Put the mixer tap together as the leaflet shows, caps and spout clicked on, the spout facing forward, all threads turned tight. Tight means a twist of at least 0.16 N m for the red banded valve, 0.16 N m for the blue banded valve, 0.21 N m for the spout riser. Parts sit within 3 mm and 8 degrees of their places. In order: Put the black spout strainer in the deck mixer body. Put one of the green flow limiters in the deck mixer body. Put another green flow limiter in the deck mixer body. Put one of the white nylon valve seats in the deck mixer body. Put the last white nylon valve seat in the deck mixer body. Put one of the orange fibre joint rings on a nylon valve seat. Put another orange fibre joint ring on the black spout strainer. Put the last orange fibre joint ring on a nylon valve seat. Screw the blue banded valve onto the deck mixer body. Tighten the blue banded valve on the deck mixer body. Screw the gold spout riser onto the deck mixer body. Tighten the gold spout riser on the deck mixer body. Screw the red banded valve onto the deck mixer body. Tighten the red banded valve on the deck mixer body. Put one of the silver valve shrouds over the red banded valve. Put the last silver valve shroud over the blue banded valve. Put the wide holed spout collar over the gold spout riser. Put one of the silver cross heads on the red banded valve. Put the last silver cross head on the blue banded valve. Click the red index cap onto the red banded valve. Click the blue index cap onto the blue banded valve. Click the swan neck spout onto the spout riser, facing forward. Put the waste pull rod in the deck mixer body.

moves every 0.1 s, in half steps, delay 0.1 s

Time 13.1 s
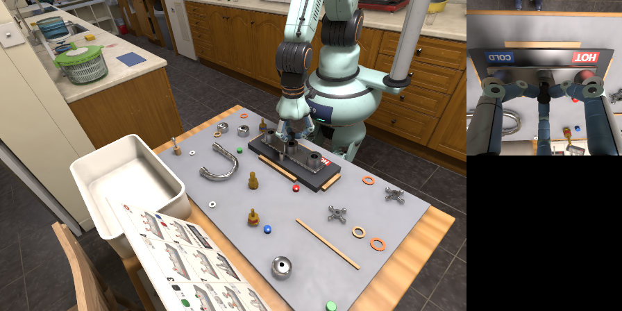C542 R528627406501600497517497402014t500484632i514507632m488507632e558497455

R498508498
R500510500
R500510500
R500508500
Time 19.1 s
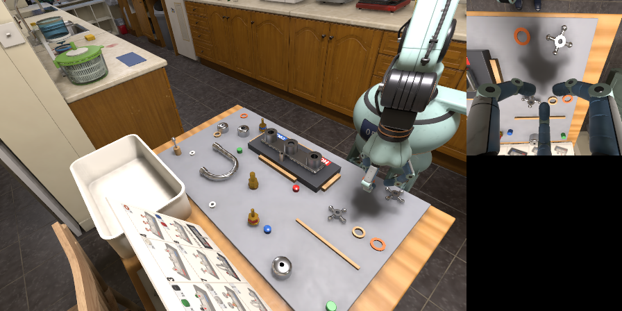C542 R573627352500600497517497402029t500477633i520511633m481511632e602498402

B501508500
hold
hold
hold
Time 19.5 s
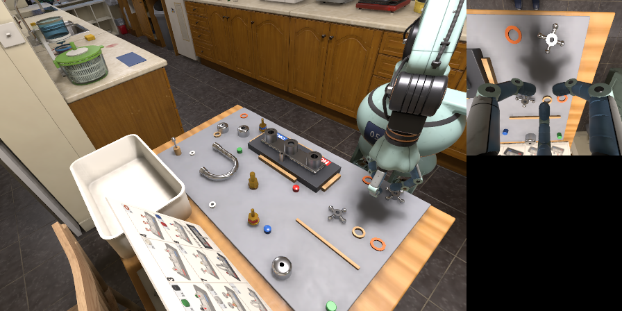C542 R574627351500600497517496402029t500477633i520511633m481511632e603498400

hold
hold
hold
hold
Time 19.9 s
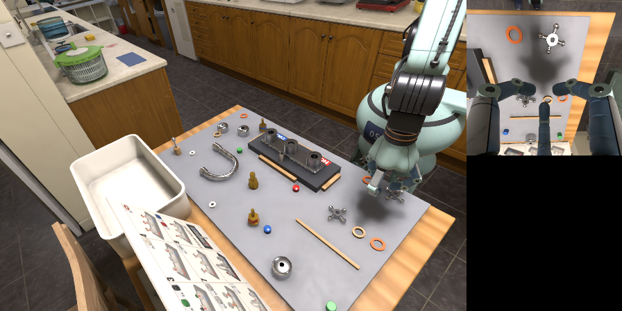C542 R574627351500600497517496402029t500477633i520511633m481511632e603497400

R488498484t500499500i501501500m499501500
R477496466
R465502453
R457508443500500502500
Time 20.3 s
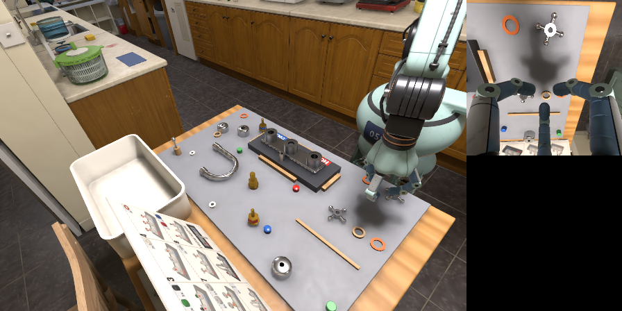C542 R567627343500600497517497402031t500476633i521512633m480512632e601500396

R451512433
R447516425498502502500
R443518423
R443520423498500502500
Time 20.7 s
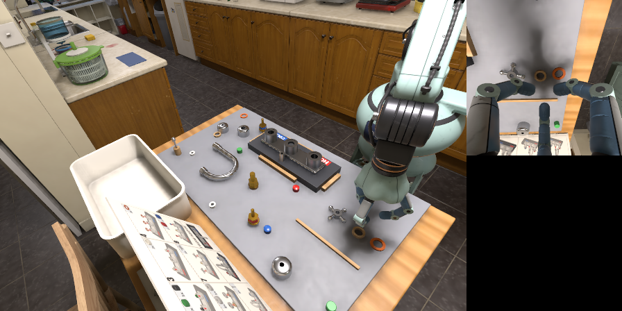C542 R555631327500600497516497401031t500476633i521512633m480512632e594511386

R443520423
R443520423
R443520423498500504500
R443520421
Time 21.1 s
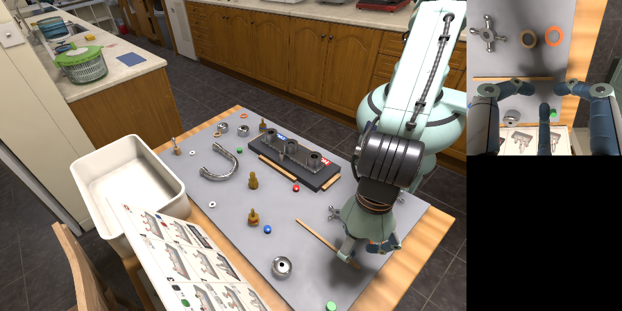C542 R544634312499600497517497401031t500476633i521512633m480512632e587527376

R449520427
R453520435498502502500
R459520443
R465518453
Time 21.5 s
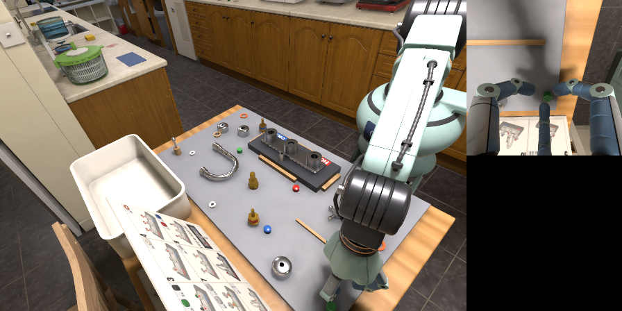C542 R532639297498600496516497401031t500476633i521512633m480512632e582547368

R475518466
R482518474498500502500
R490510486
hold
